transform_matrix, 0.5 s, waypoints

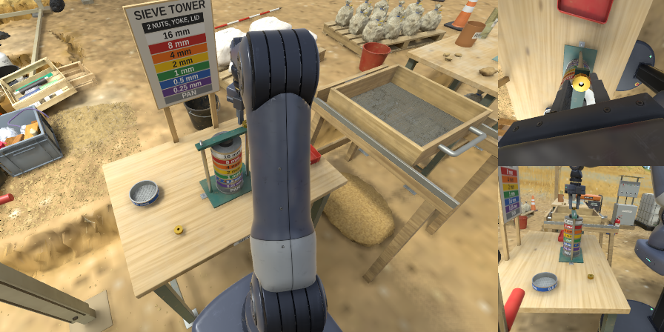R 532 -215 276, -1 0 -100, -92 -40 1, 35. Base. Camera 7 111 779, 55 -35 -76, -54 -84 0
matrix: 0.398 -0.917 -0.007 0.532 -0.917 -0.398 -0.003 -0.215 0.000 0.007 -1.000 0.276; gripper: 0.035
base: 0.000 0.000 0.000

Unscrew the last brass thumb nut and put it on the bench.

matrix: -0.632 -0.775 -0.005 0.532 -0.775 0.632 -0.003 -0.215 0.005 0.002 -1.000 0.276
